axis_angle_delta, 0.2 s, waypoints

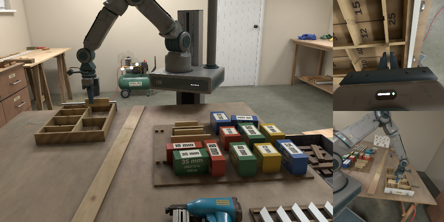R 446 -306 84, 0 0 -100, -89 -46 0, 8. Base. Camera 1479 575 485, -86 -39 -34, -41 91 -3

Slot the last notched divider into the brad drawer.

position: 0.3 1.4 -0.6; rotation: 0.28 0.76 -0.59 0.8; gripper: 0.0
base: 0.0 0.0 0.0
